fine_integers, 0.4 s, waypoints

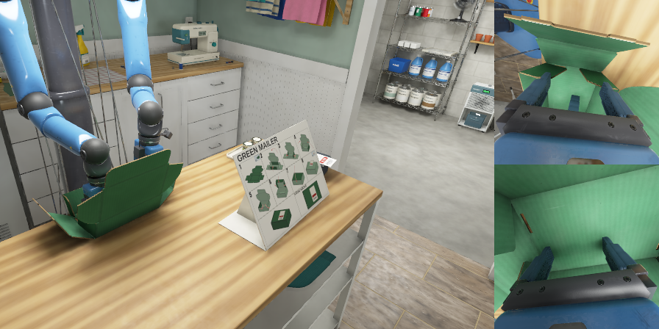R 488 -174 16, 7 0 -100, -3 100 0, 93. L 473 -12 93, -2 -11 -99, 100 1 -2, 94. Base. Camera 1361 -560 711, -56 67 -48, 74 67 8
48846,-17359,1561,-401,30707,14,9337,47344,-1220,9285,21627,21903,-1405,9377,0,0,0

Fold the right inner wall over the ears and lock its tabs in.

48741,-17452,427,-356,30724,14,9385,47302,-1556,7947,21379,21743,-831,6557,17,2,1
